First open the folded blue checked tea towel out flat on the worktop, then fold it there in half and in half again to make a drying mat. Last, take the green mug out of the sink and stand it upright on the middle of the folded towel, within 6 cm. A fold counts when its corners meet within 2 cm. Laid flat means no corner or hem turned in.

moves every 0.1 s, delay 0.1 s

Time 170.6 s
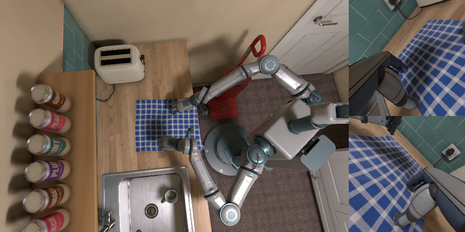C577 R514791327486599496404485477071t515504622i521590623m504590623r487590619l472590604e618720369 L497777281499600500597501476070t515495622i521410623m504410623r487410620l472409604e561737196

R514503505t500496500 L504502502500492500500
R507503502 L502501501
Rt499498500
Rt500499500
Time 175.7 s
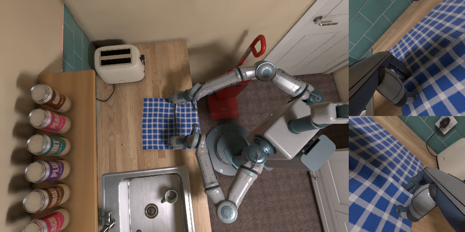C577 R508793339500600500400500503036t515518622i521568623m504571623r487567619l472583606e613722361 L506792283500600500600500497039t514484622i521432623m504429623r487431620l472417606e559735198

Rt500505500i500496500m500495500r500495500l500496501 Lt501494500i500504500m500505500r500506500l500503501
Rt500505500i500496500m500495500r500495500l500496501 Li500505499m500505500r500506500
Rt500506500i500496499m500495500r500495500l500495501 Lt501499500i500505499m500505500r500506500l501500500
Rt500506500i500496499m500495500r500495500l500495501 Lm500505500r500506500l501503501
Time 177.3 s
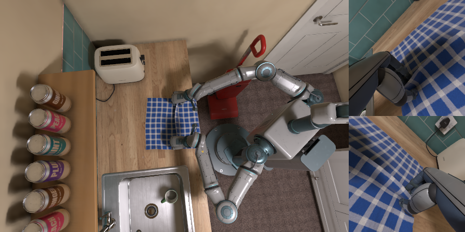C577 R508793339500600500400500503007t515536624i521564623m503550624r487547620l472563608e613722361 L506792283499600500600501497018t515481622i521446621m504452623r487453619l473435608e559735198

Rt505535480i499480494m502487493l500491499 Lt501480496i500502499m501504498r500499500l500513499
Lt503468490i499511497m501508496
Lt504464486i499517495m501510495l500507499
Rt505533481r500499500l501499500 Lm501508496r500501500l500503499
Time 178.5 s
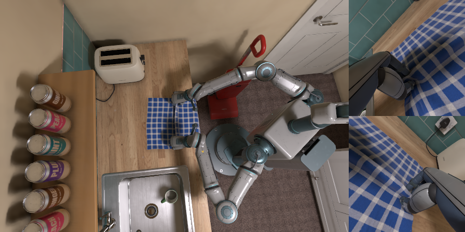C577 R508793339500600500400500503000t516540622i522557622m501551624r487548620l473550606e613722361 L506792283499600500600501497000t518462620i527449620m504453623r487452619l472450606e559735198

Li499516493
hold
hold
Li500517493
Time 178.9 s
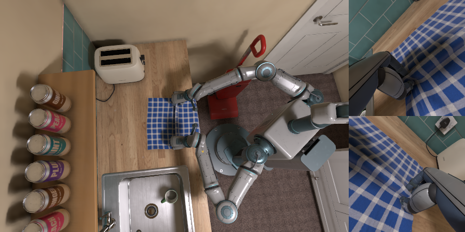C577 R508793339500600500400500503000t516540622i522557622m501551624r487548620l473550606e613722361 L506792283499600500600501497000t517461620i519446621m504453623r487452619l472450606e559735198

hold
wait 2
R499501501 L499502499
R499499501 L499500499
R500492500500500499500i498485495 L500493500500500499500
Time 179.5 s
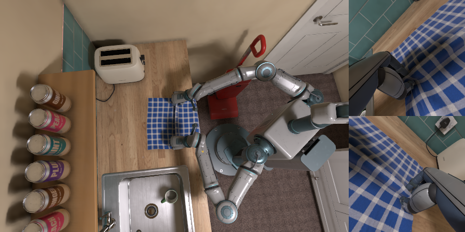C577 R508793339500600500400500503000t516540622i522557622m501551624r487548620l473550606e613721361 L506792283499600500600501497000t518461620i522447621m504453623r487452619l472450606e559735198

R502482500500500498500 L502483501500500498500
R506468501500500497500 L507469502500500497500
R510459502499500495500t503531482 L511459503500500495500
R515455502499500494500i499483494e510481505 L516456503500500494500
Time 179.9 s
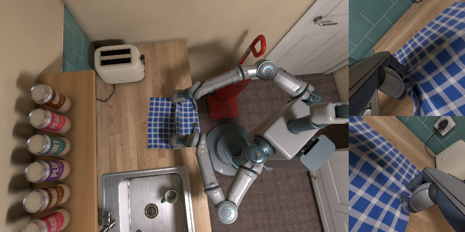C577 R509785339503600500400503503000t517542622i521558622m501551624r487548620l473550606e614718361 L507785283502600500600498497000t518461620i522447621m504453623r487452619l472450606e559736198

R519459502500500494500e512481507 L519458503500500493500
R523460503500499494500e515479508 L523460504500499492500
R526463504500499494500e518478509 L528463505500499491500
R530466504500499495500e520478511 L532465505500499491500
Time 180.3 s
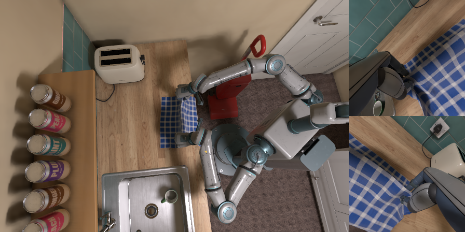C577 R517767340511599500401511503000t517542622i520559622m501551624r487548620l473550606e620709364 L516767284512599500599488498000t518461620i522447621m504453623r487452619l472450606e556735199

R533469504500499495500e522479512 L534469505499499491500
R536472505500499494500e524481512 L537472506499500491500
R536475506500499494500 L538475507500500491500
R535479505500499495500 L536479506500499492500
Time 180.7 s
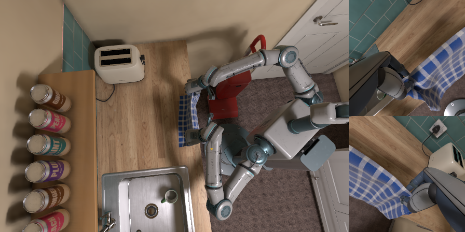C577 R531753342518598500402518501000t517542622i520559622m501551624r487548620l473550606e630699369 L531753286524597500597476499000t518461620i522447621m504453623r487452619l472450606e551733204

R533482504500499496500 L535482505500499492500
R524488503500500497500 L525488504500499494500
R511495502 L511495502
hold
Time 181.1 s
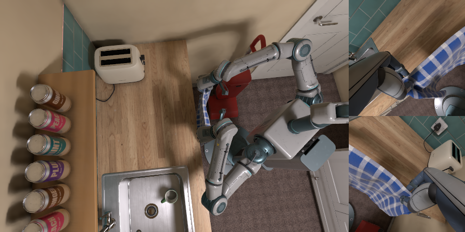C577 R545745344523597501403523500000t517542622i520559622m501551624r487548620l473550606e640693373 L546745288533594501594467500000t518461620i522447621m504453623r487452619l472450606e545731209

hold
hold
hold
hold
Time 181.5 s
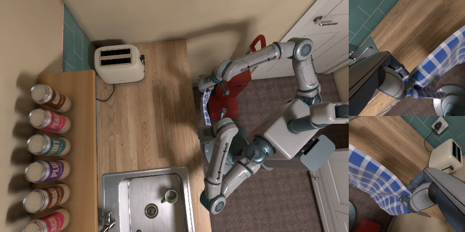C577 R546745344524597500403524500000t517542622i520559622m501551624r487548620l473550606e640693373 L546745288534594501594466500000t518461620i522447621m504453623r487452619l472450606e545731210

R501500500 L501500500
hold
L500500499
hold
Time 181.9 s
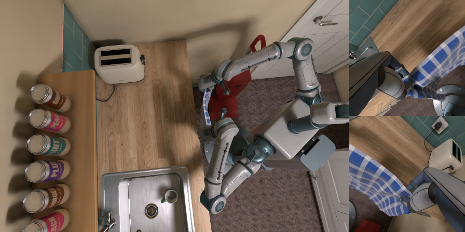C577 R546745344524597500403524500000t517542622i520559622m501551624r487548620l473550606e641693373 L546745288534594501594466501000t518461620i522447621m504453623r487452619l472450606e545731210

hold
hold
hold
hold
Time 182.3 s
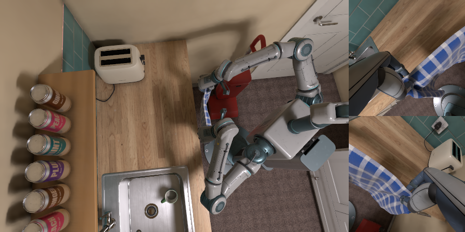C577 R546745344524597500403524500000t517542622i520559622m501551624r487548620l473550606e641693373 L546745287534594501594466500000t518461620i522447621m504453623r487452619l472450606e545731210

hold
hold
hold
hold
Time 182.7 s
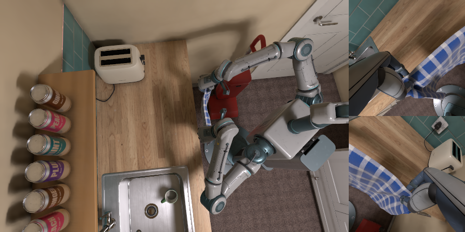C577 R546745344524597500403524500000t517542622i520559622m501551624r487548620l473550606e641693373 L546745287534594501594466501000t518461620i522447621m504453623r487452619l472450606e545731210

hold
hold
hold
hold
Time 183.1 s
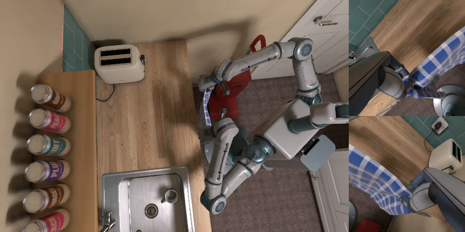C577 R546745344524597500403524500000t517542622i520559622m501551624r487548620l473550606e641693373 L546745287534594501594466501000t518461620i522447621m504453623r487452619l472450606e545731210

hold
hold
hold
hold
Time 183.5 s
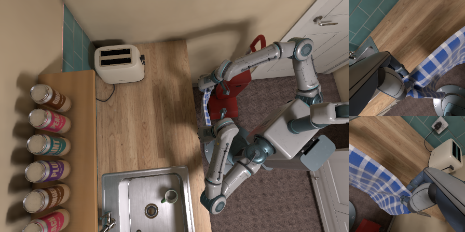C577 R546745344524597500403524500000t517542622i520559622m501551624r487548620l473550606e641693373 L546745287534594501594466501000t518461620i522447621m504453623r487452619l472450606e545731210

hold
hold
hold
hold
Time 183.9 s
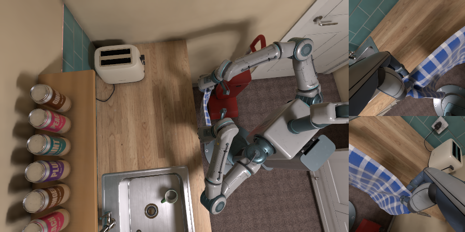C577 R546745344524597500403524500000t517542622i520559622m501551624r487548620l473550606e641693373 L546745287534594501594466501000t518461620i522447621m504453623r487452619l472450606e545731210

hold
R489510500500499501500 L490510500
R478520500499499502500e483515500 L478520499500500501500
R471522499499499504500e480518499 L470521498500500502500
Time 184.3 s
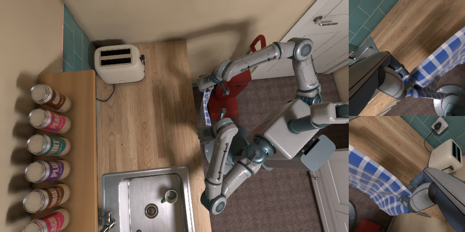C577 R544746344523597501403523500000t517542622i520559622m501551624r487547620l473550606e639694373 L545747288534594500594466501000t518461620i522447621m504453623r487452619l472450606e546732209

R467517499500499507500 L466517498500500502500
R467513499500499509500 L466513498500500503500
R468510499500499511500 L466511498500500503500
R467511499500498512500 L465512499500500503500
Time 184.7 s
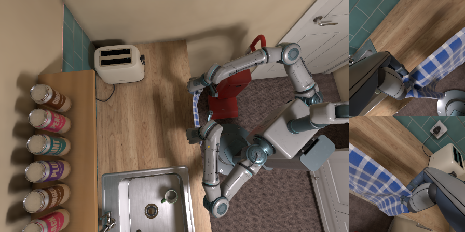C577 R531754344515599500401515498000t517542622i520559622m501551624r487547620l473550606e631701371 L531754287532595500595468500000t518461620i522447621m504453623r487452619l472450606e549734206

R467512500500498513500 L466513499500500503500
R467514500499499513500e489517499 L466513499500500503500
R468514500499499514500e489518500 L466514498
R469516499499499515500 L467516498501500503500
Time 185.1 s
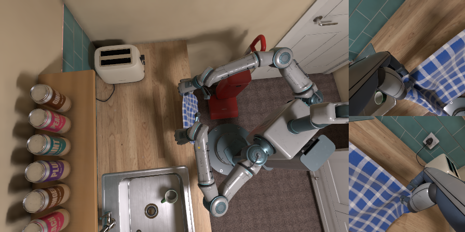C577 R516760344498600500400498496000t517542621i520559622m501551624r487547620l473550606e625707370 L516760287528596500596472500000t518461620i522447621m504453623r487452619l472450606e548735206

R470517499499499515500 L468517499
R471519499499499515500 L469519499500500503500
R471521500499499516500 L470521499
R473523501499499516500 L472523499500499502500
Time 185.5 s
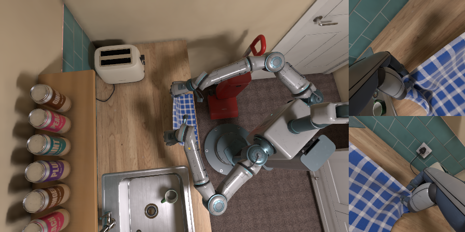C577 R502767343477597498403477494000t517542621i520559622m501551624r487547620l473550606e620714368 L502767287525597500597475500000t518461620i522447621m504453623r487452619l472450606e547736207

R474525500499499515500e489519490 L473524499500499503500
R476525499499499514500e488529493 L475525499
R477526499498498514500e490546499 L476526499500500502500
R478528499498498514500 L477527499500500502500
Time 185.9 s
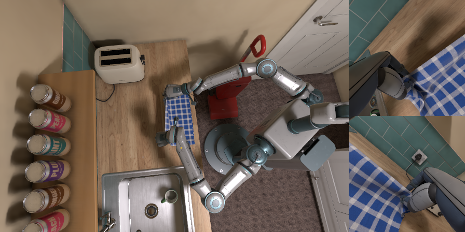C577 R490778343456590497410456493000t517543621i520559622m501551624r487547620l473550606e615723365 L490778286523597500597477501000t518461620i522447621m504453623r487452619l472450606e545736209

R479529502499500513500 L478527499501500502500
R486520503500501508500 L486518500
L495507499500500501500
hold
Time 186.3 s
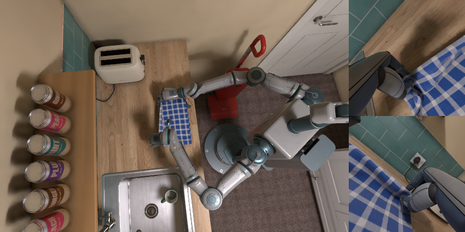C577 R481788343443582494419442493000t517543621i520560622m501551624r487547620l473550606e612745362 L481788286521598500598479500000t518461620i522447621m504453623r487452619l472450606e543737211

R501499500500500501500
hold
R499501501
hold
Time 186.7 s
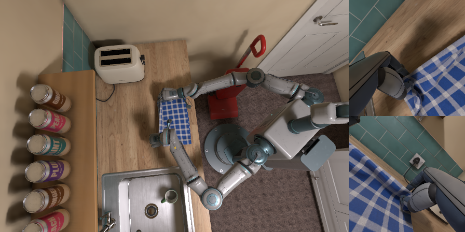C577 R482788343442581495419441493000t517543621i520560622m501551624r487547620l473550606e612747362 L481788286521598500598479500000t518461620i522447621m504453623r487452619l472450606e543737211

hold
hold
hold
hold
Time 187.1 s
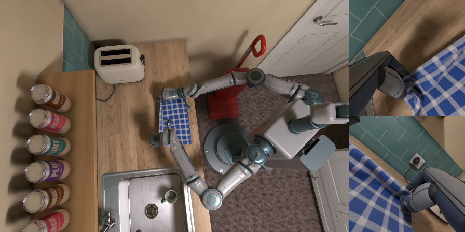C577 R481788343442581495419441493000t517543621i520560622m501551624r487547620l473550606e612747362 L481788286521598500598479500000t518461620i522447621m504453623r487452619l472450606e543737211

R499499500t502527485i500484495m503489494r500502500l499501500 L499500500t501476488i498514494m501507495r500499500l501501500
R499497500500500501500t500511493i501494498m502499497r500508501l497509502 L498500500t499490496i499503499m500496499r499490502l499493502
R499497500t498490500i501506501m502513499r499521502l499518502 L497500500t497508501i500488502m499485500r499484501l499483502
R499498501499499501500t497481501i501512501m502517500r500519500l501517501 L496499499t497516503i501487502m498476502r500482500l500480502
R498497500499499502500t497478502i500512501m502516500r501515499l502514500 L496499500t496519503i500485501m499480500
